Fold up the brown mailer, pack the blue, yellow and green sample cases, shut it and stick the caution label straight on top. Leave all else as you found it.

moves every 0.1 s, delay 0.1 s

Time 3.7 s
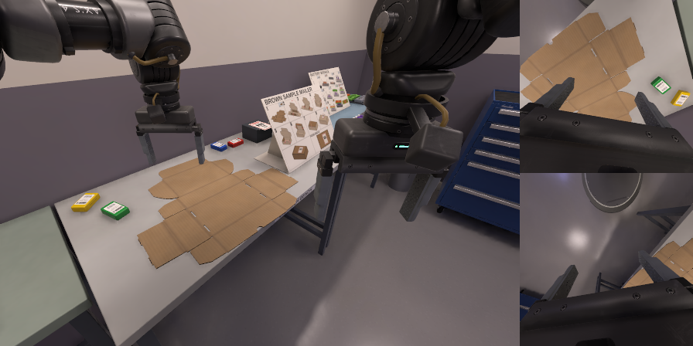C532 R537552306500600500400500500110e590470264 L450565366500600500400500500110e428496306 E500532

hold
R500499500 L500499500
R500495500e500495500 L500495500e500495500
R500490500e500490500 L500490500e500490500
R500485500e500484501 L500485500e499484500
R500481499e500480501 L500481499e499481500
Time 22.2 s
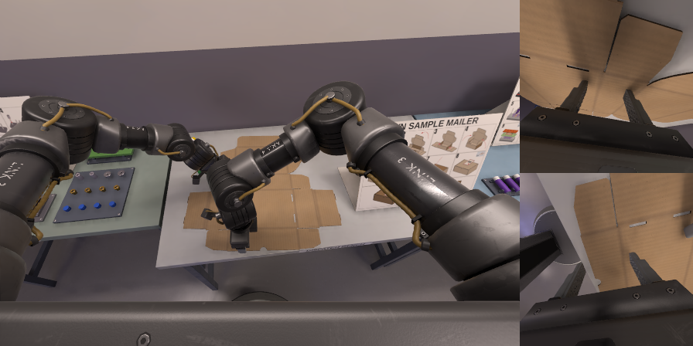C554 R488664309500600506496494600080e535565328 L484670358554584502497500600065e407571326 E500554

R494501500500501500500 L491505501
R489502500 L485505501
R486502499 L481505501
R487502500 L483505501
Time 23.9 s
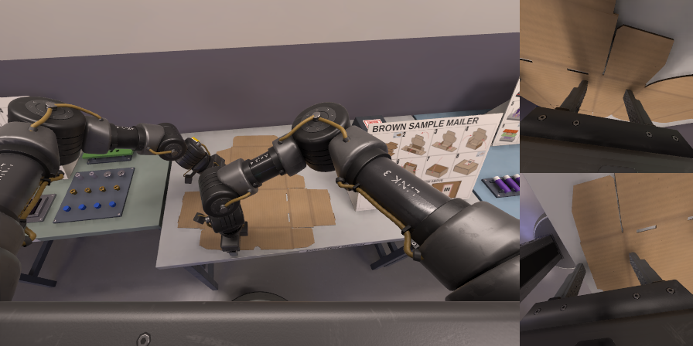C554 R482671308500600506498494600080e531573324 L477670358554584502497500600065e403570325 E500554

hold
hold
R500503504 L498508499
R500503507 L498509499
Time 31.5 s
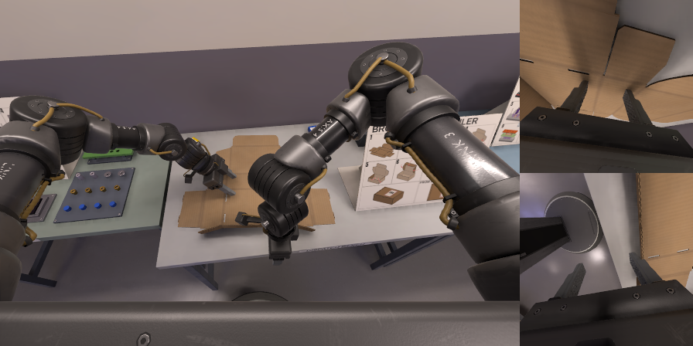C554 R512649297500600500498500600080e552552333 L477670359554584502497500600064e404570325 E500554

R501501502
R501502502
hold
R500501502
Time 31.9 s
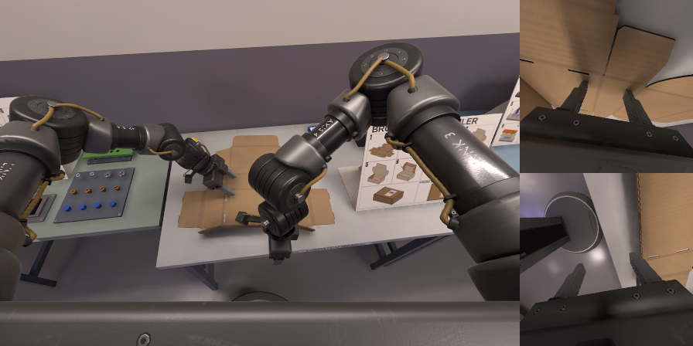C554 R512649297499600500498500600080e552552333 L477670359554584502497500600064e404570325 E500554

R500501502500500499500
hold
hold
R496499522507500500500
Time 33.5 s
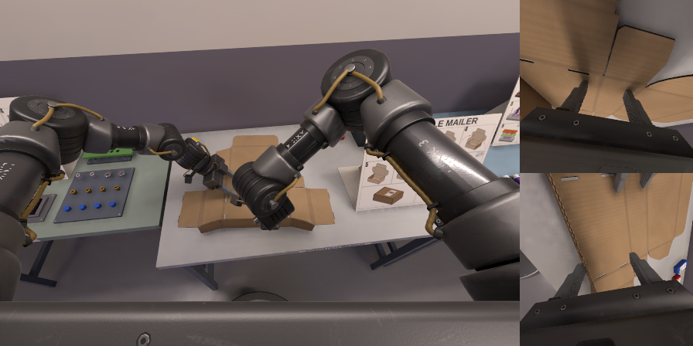C554 R507653329499589546498454589080e542553331 L477670359554584502497500600064e404570325 E500554

R500506527507500500500
R500510523506500500500
R500513520504500500500e502509500
R499516517503500500500
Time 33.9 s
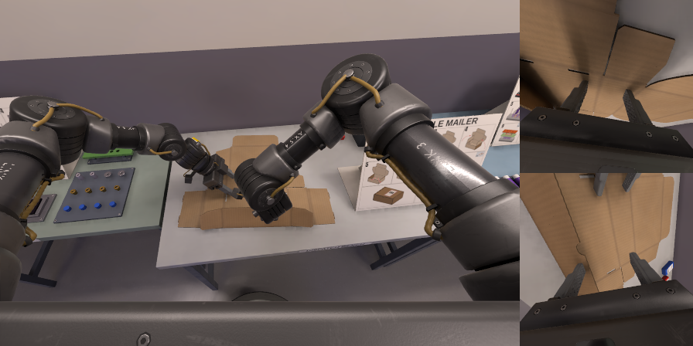C554 R507655339499584554498446584081e543556331 L477670359554584502497500600064e404570325 E500554

R499517514e507518500
R499518512e511522501
R500520512e511524500
R501519512
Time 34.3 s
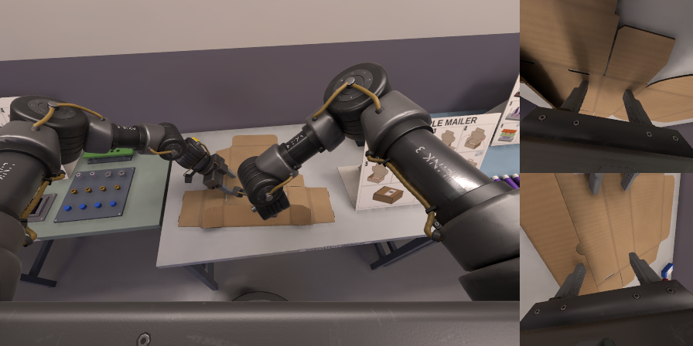C554 R506658343499584555497445584079e545559333 L477670360553585502497499600064e404570327 E500554

hold
R502513508
hold
hold
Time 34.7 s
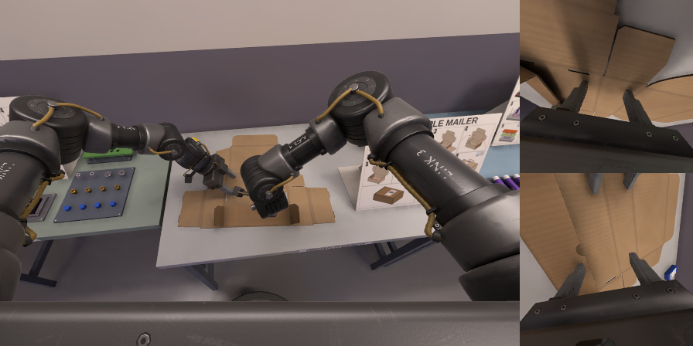C554 R506661344498584554497446584079e547562332 L477670359554584502497500600064e404570326 E500554

hold
hold
R501496500
R501484492502500500500
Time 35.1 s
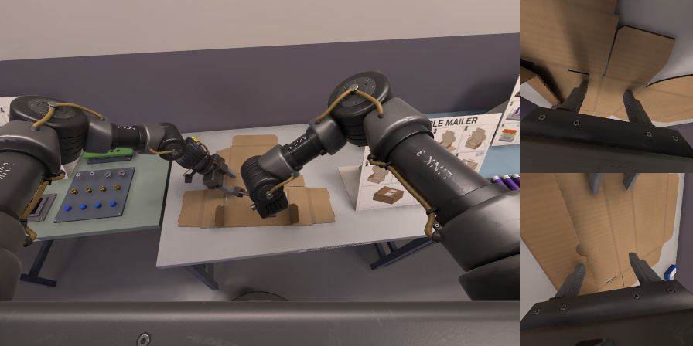C554 R506661344498584554497446584079e547562332 L477670359554584502497500600064e404570326 E500554

R500479478498500500500
R500481465493500500500e485477499
R501491458488500500500e486477498
R502498456486500499500
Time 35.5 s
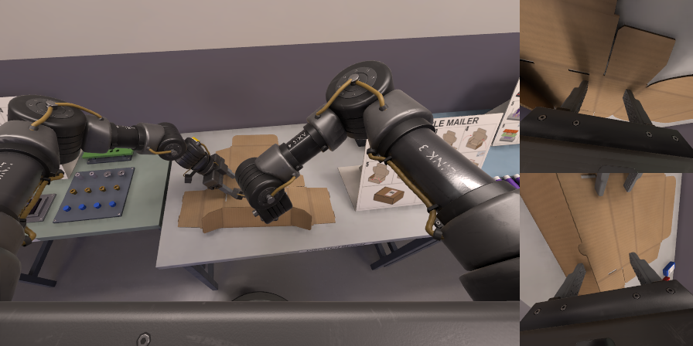C554 R507654335498586551497449586080e544557331 L477670359554584502497500600064e404570325 E500554

R505497453489500499500e485491497
R508490450492500500500e472482492 Le502505500
R511489454490500499500e482480495
R512492460485500499500e505486502
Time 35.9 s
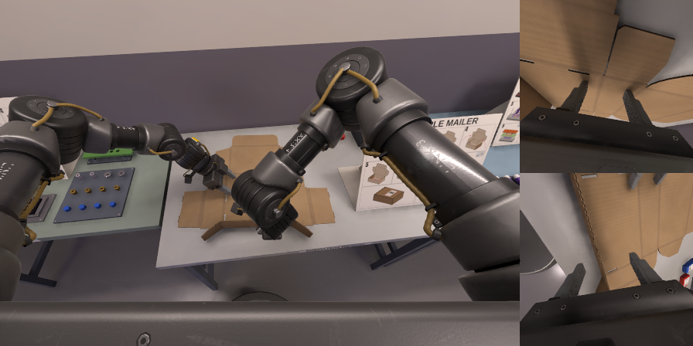C554 R508651317498592539497461592080e538551329 L477670358554584502497500600064e403570325 E500554

R511497468481500499500
R511500474479500499500e540505511
R510501477479500499500e543511510
R509500480481500499500e539511508
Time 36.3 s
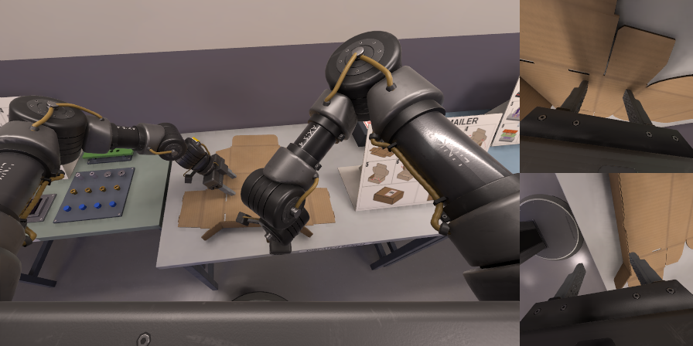C554 R513649304500598518497482598080e544548331 L477670359554584502497500600064e404570325 E500554

R505500487487500500500e525505504
hold
hold
hold
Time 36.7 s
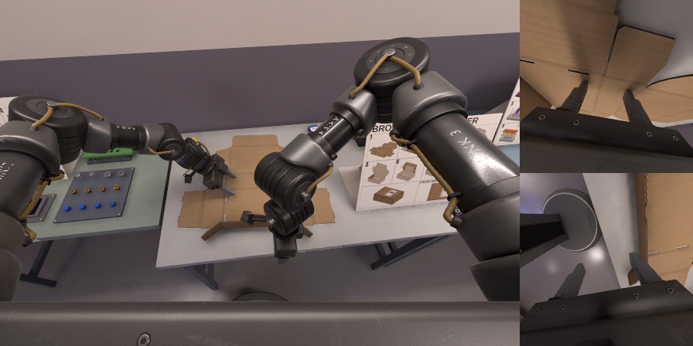C554 R515649298500600501496499600080e554550333 L477670359554584502497500600064e403570325 E500554

R500500501
hold
R507507502500500500485
R520518504
R532528505
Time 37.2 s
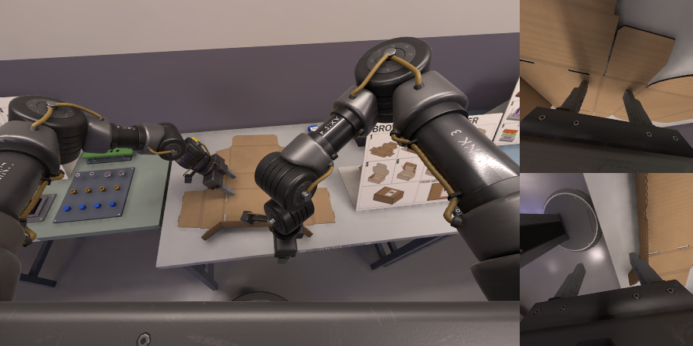C554 R516649298500600501496499600080e555551333 L477670359554584502497500600064e404570325 E500554

R537531506
R536526507
R535517510
R532508514
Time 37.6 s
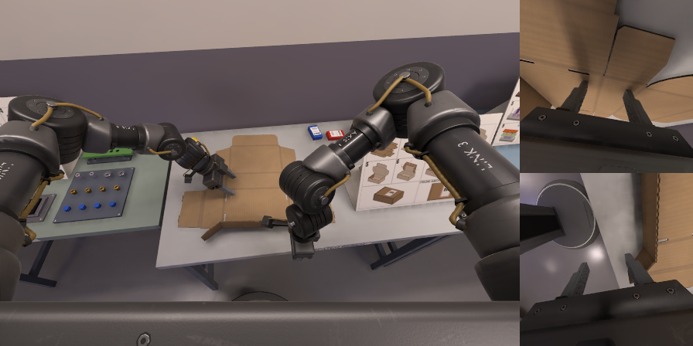C554 R528660300500600500496500600065e569560333 L477670359554584502497500600064e403570325 E500554

R528503518
R522501523
R515500529
R505500532e514490498
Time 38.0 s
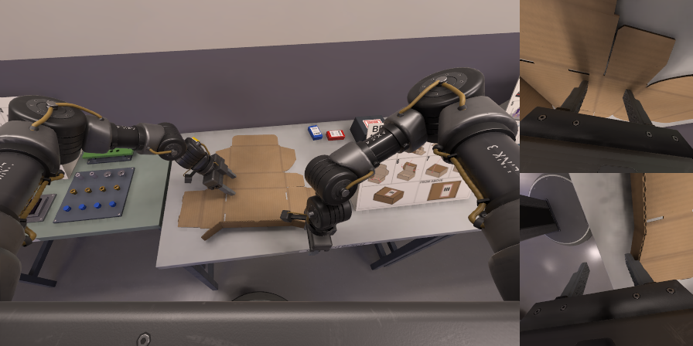C554 R540662306500600500496500600065e585561332 L477670359554584502497500600064e404570325 E500554

R495500533e502490501
R487500531
R480500528
R475501522
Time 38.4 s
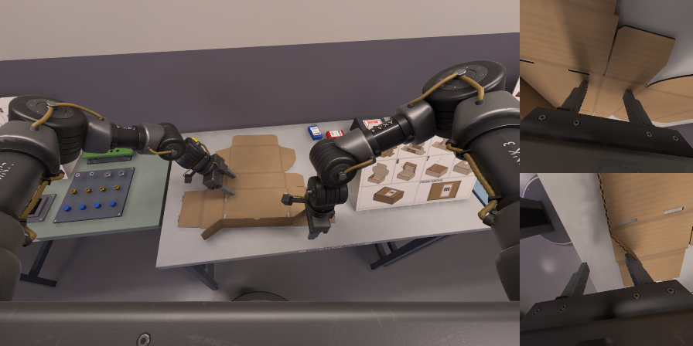C554 R539662318500600500496500600065e587557332 L477670359554584502497500600064e404570325 E500554

R470501516
R468500508
R467500502
R468500499
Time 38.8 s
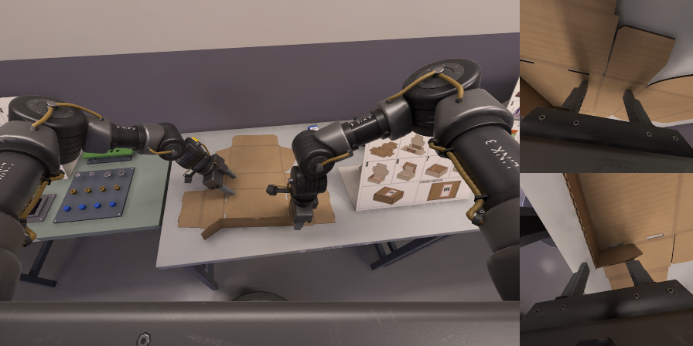C554 R528662324500600500497500600065e577558333 L477670359554584502497500600064e404570325 E500554

R472501498
R481501498
R490501499
hold
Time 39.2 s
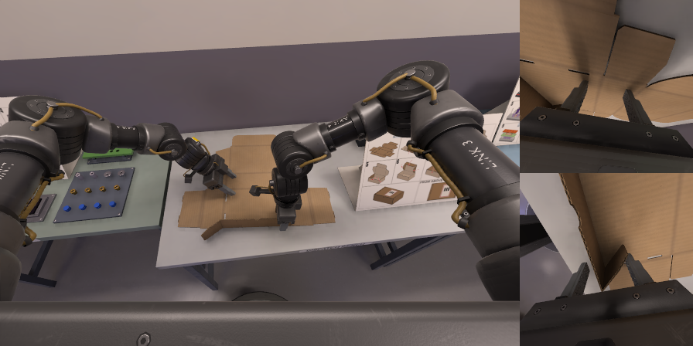C554 R518662323500600500497500600065e568559334 L477670359554584502497500600064e404570325 E500554

hold
hold
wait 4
R499501500499500500460
R499501498499500500460
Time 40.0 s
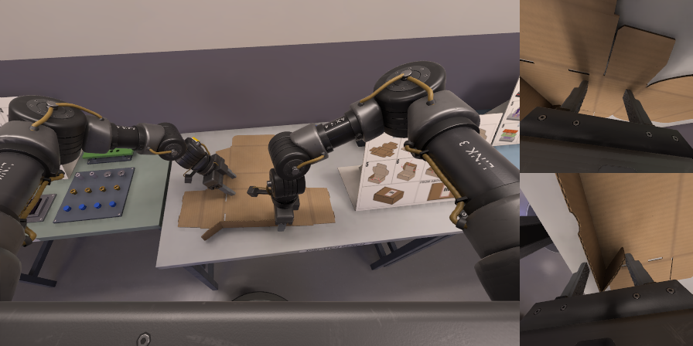C554 R517662323500600501497499600065e567559334 L477670359554584502497500600064e404570325 E500554

R500500496500500500460
R500500495500500500460
hold
hold
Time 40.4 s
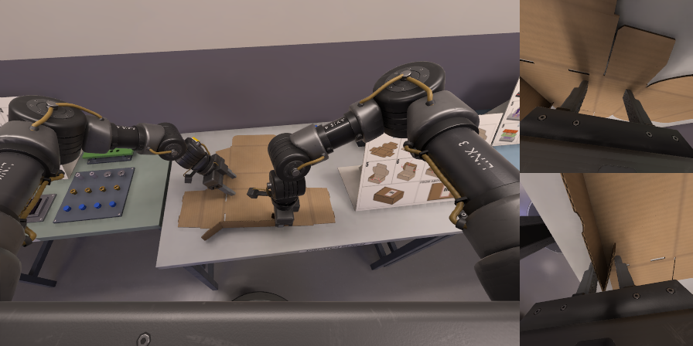C554 R517662321500600500497500600025e566559334 L477670359554584502497500600064e404570325 E500554

hold
R500501501500500500497
hold
hold
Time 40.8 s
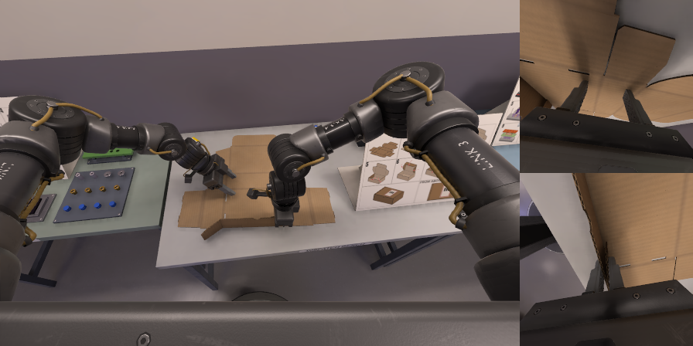C554 R517662321500600500497500600010e566559334 L477670359554584502497500600064e404570325 E500554

hold
R500501501499500500540
R500501501499500500540
R500501501500500500540
R500501501500500500528
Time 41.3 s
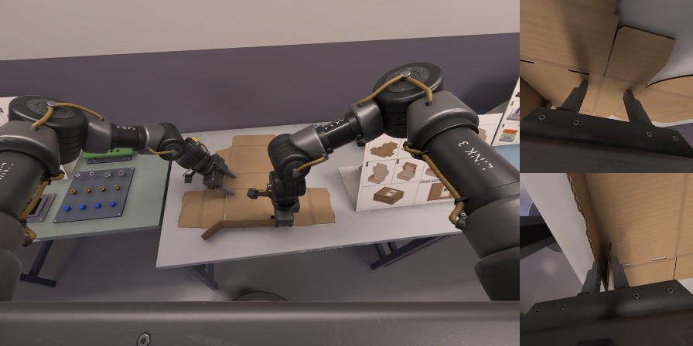C554 R517662321500600500497500600027e566559334 L477670359554584502497500600064e404570325 E500554

hold
hold
R501500503
R503500505
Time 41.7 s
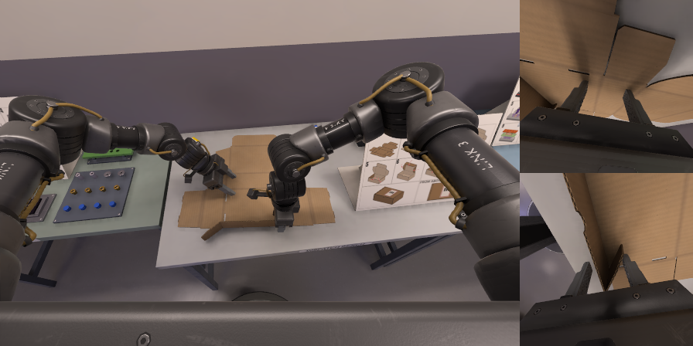C554 R517662321500600500497500600055e566559334 L477670359554584502497500600064e404570325 E500554

R505500509
R508501512
R510501513
R513501512
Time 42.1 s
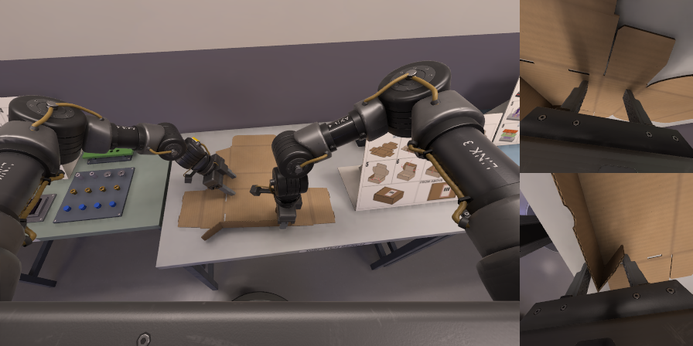C554 R519662324500600500497500600055e569559334 L477670359554584502497500600064e404570325 E500554

R516500509
R519500506
R520500504e518494499
R521501502
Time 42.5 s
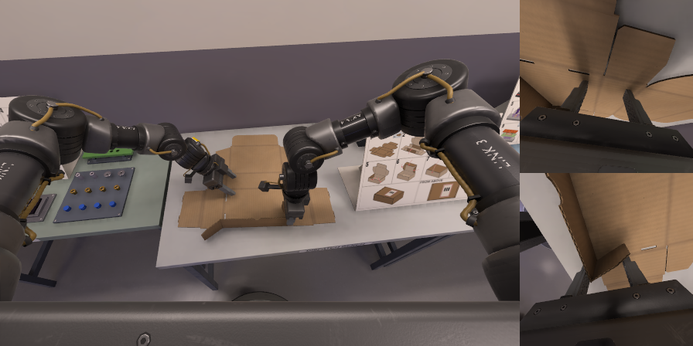C554 R526662326500600500497500600055e575558333 L477670359554584502497500600064e404570325 E500554

R521491504500502500500
R521473506500505500500
R520466509500512500500
R517477510499521500500
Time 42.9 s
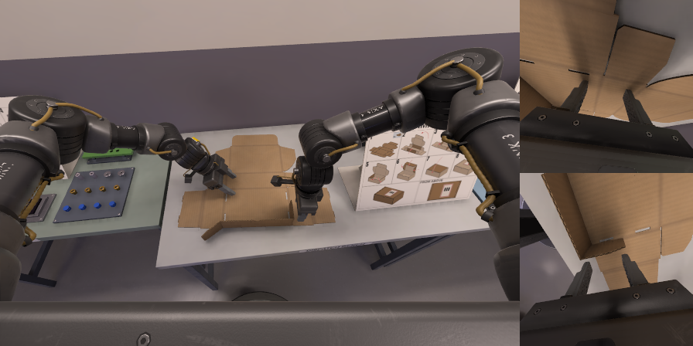C554 R534655328500600501501499600055e583553333 L477670359554584502497500600064e404570325 E500554

R516492510499529500500
R514500510499532500500
R513501510500532500500
R513501510500531499500e511500497
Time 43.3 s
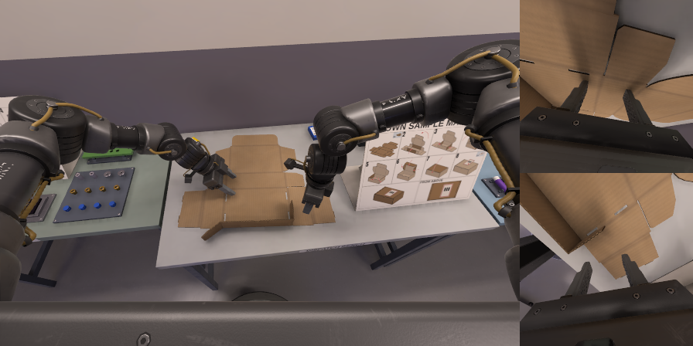C554 R540652331500600500538500592055e591549331 L477670359554584502497500600064e404570325 E500554

R513501510500531499500e510499497
R514501510500531500500
R514502510500531500500
R515504510500531501500
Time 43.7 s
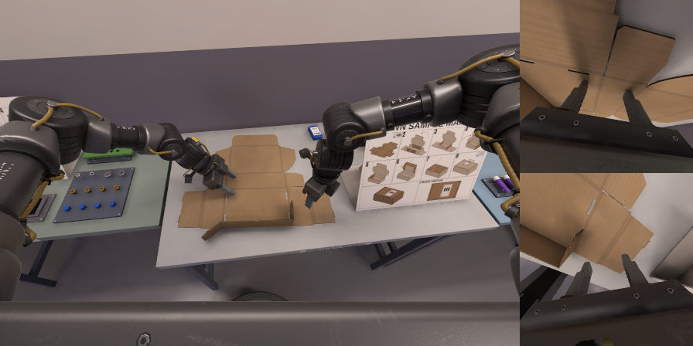C554 R545652335500600500572500569055e596550330 L477670359554584502497500600064e404570325 E500554

R516509510499531502500
R519515512499531503500
R522522514498531504500
R525528515498531505500
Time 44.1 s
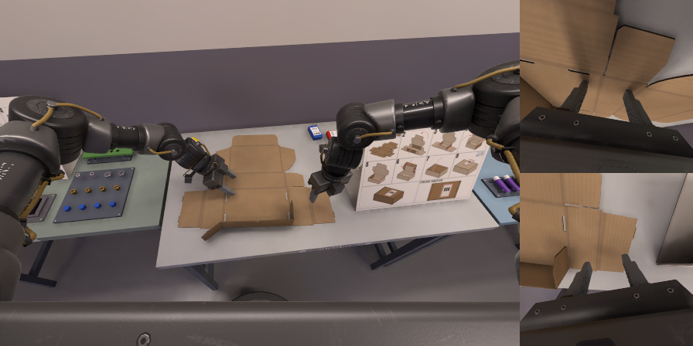C554 R552656339497600500594503533055e603554327 L477670359554584502497500600064e404570325 E500554

R522531513499525504500
R514531508500516503500
R505528504
R500521502e496512500
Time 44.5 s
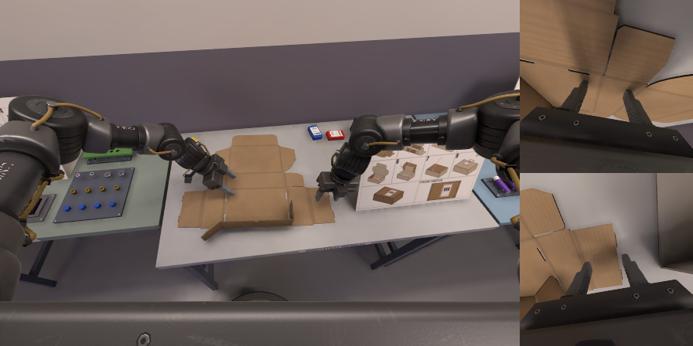C554 R559667343492600499600508504055e610563322 L477670359553584502497500600064e403570325 E500554

R497513502500500500500
R495507501
R494505500
R491505500
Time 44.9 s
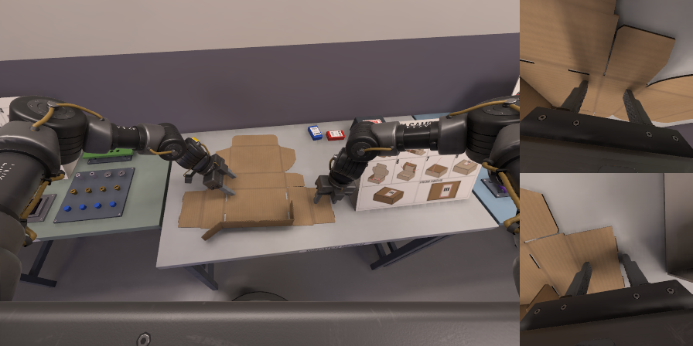C554 R559671343493600500600507503056e609566323 L477670359554584502497500600064e404570325 E500554

R489500500
R490493500
R498489501
R503491501
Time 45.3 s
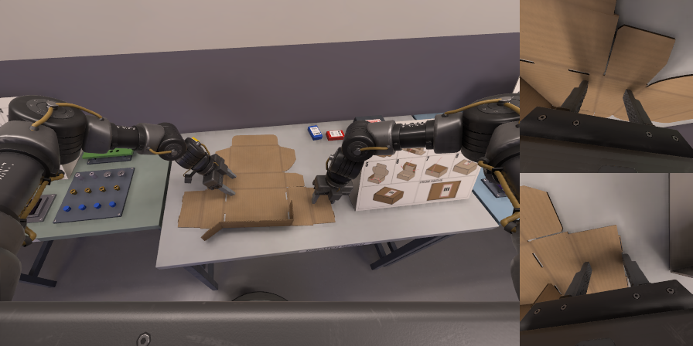C554 R557670343493600499600507503056e607566323 L477670358554584501497500600064e404570325 E500554

R505500501
R505510501
R501513501
R498509501
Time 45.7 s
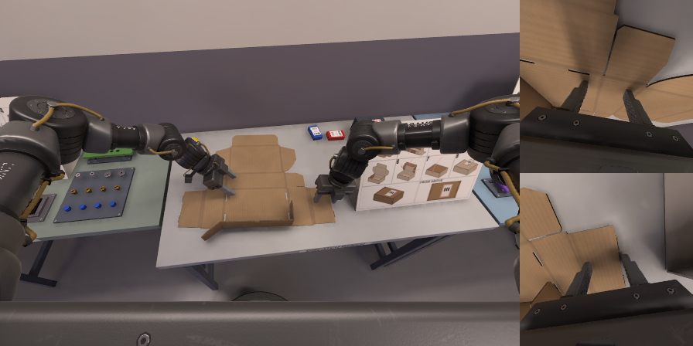C554 R558671343492600499600508503055e609566323 L477670359554584502497500600064e404570325 E500554

R495504501
R492504501
R491502501500500503500
R492499501500500508500
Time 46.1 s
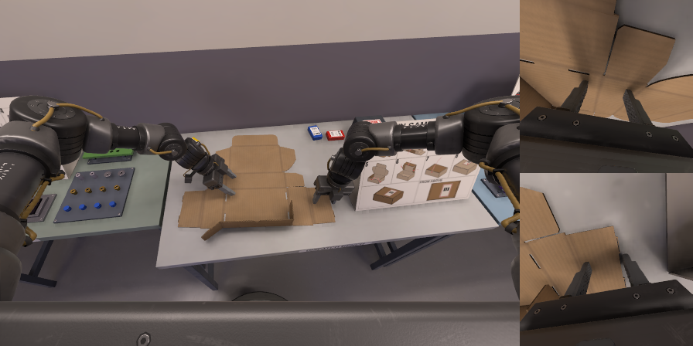C554 R557671343493600500600507503056e608567323 L477670359553584502497500600064e404570325 E500554

R495495501500500511500
R496492501500500511500
R496489501500500510500
R496487501500500509500
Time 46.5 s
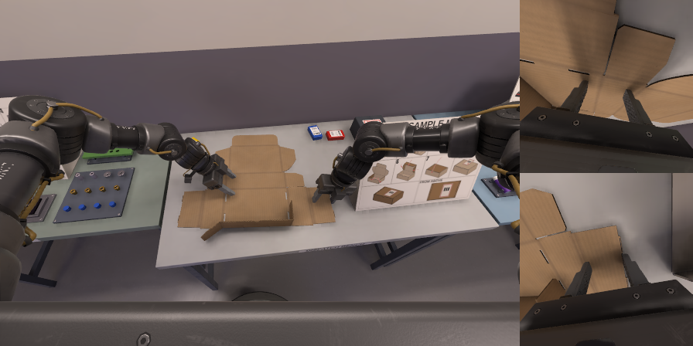C554 R556669343482598500598518503056e613567320 L476670359553585501497500600064e403570325 E500554

R495485501499499509500
R494483501499499508500
R493482501500500506500
R492480501500500505500
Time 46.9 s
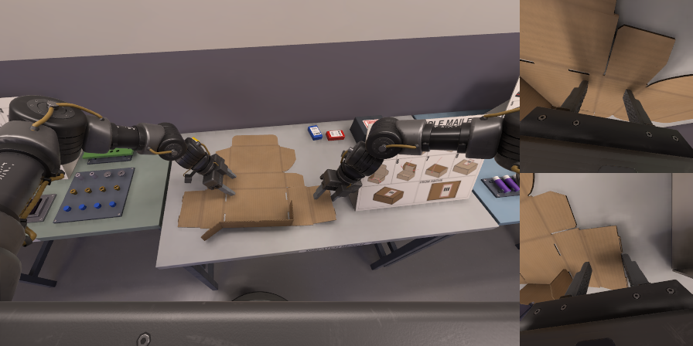C554 R556664343473596499596527503056e619565317 L477670359553585501498500600064e403570325 E500554

R489478501500500504500e505485499
R487475501500500504500e502485501
R484473501500500503500
R481472501500500503500
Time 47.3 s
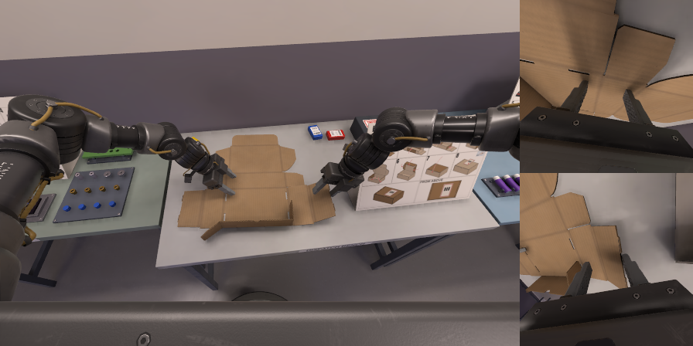C554 R553655343469595499595531503055e621560316 L477670359553584501498500600064e403570325 E500554

R477472501500499503500
R474473501
R473476500
R475481500
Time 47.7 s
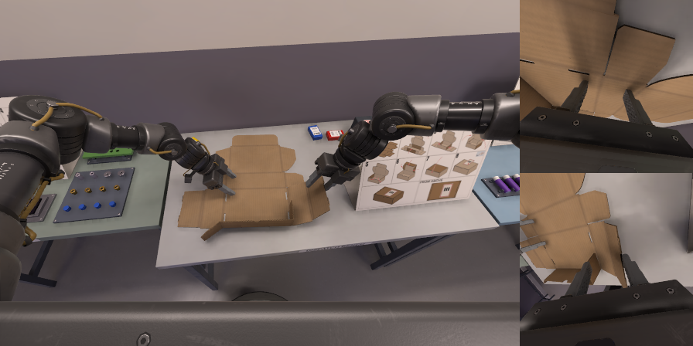C554 R545644342466594499594534503055e619555318 L477670359554584501498500600064e404570325 E500554

R482484500499500497500
R493484501500500492500
R500494512500500488500
R501512529500500487500
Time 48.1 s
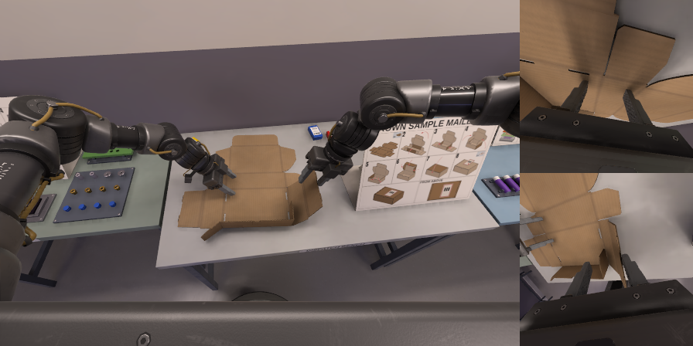C554 R539637342472596499596528503055e613550322 L477670359554584501498500600064e404570325 E500554

R499529543500500488500
R497536547500500489500e449513521
R497543541500500491500e451518516
R496549528501500494500e461528510
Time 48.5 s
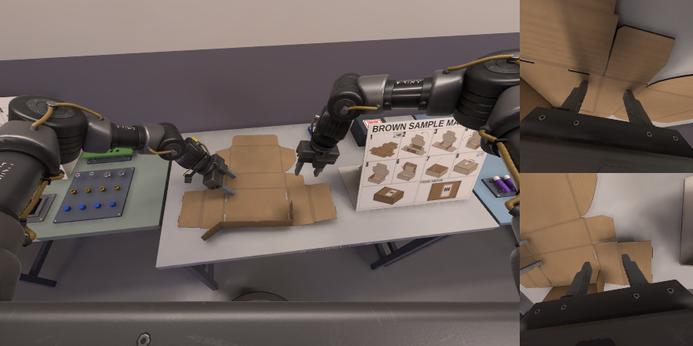C554 R539648357487599499599513503055e597551329 L477670358554584501498500600064e404570325 E500554

R498553516501500496500e472534504
R498549508
R500536504
R500520502
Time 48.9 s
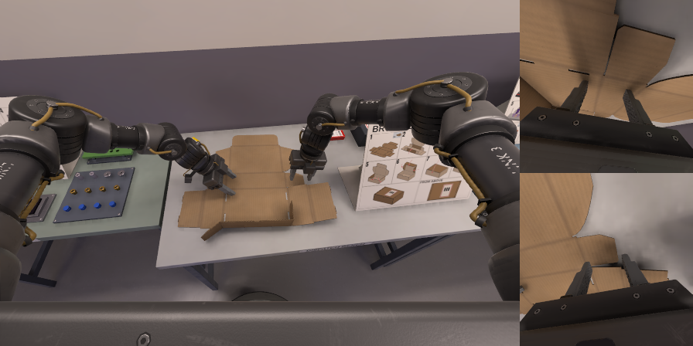C554 R538666363492600499600508503055e584562332 L477670358554584501498500600064e404570325 E500554

hold
R499501501
hold
hold
hold
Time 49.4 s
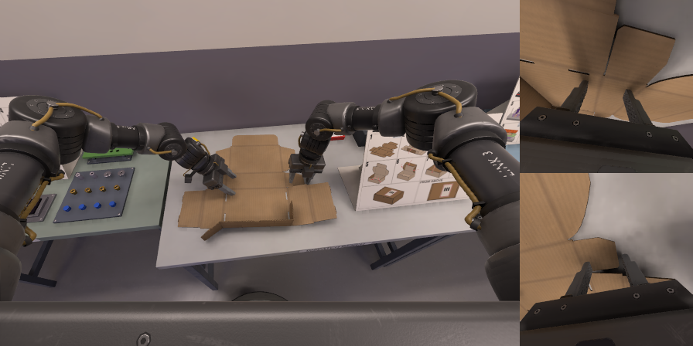C554 R538669363492600500600508503055e583566331 L477670359554584501498500600064e404570325 E500554

hold
R500502500
R500506500
R499509500
R497509501
R495506501
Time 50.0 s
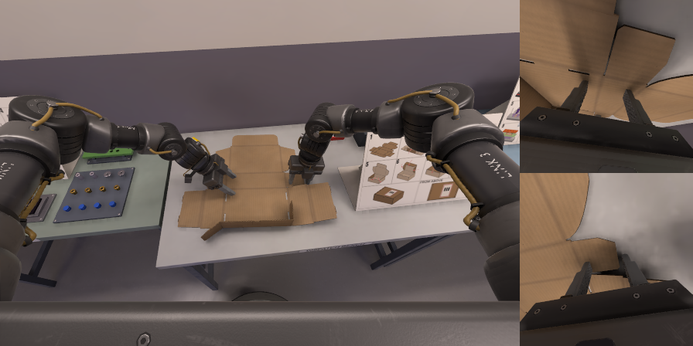C554 R538671363492600500600508503055e582567331 L477670359554584501498500600064e404570325 E500554

R492505501
R490504500500500502500
R489501500500500506500
R492498500499500510500
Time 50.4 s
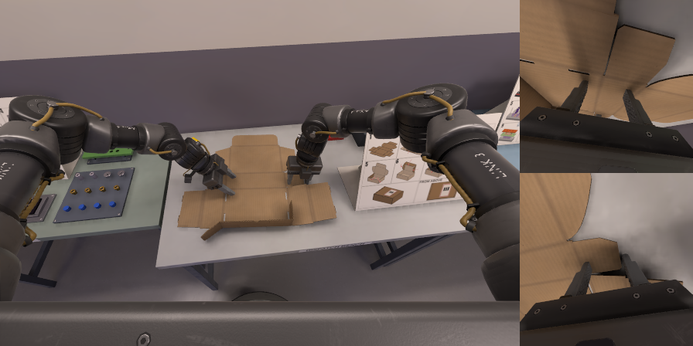C554 R536671363493600500600507503056e580567332 L476670359553585501498500600064e403570325 E500554

R495494501499500513500
R495491501499500515500
R495489501500500513500
R494488500500500511500
